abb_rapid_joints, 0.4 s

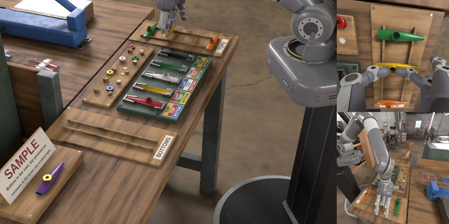R joints 35 50 -35 90 16 58 26, 365 -534 30, -3 -4 -100, -53 -85 5, 14, tips 0 -21 158, 30 103 173, 0 16 161, -30 104 172. Torso joints 793. Base. Camera 790 1213 976, -19 -78 -60, -97 23 1
MoveAbsJ [34.9,49.6,-35.2,89.7,15.9,57.9,25.9], vmax, fine, tool0;
g_MoveTo 13.5;
Set_thumb [0.0,-20.8,158.0];
Set_index [30.3,102.8,172.8];
Set_middle [0.0,16.0,160.6];
Set_ring [-30.3,103.8,172.3];
Set_torso [792.7];
Set_base [0.0,0.0,0.0];

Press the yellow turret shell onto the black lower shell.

MoveAbsJ [34.3,37.7,-28.4,102.5,10.1,50.1,3.2], vmax, fine, tool0;
g_MoveTo 0.0;
Set_thumb [0.0,-16.0,155.7];
Set_index [30.3,97.3,175.7];
Set_middle [0.0,8.2,157.0];
Set_ring [-30.3,98.8,174.8];
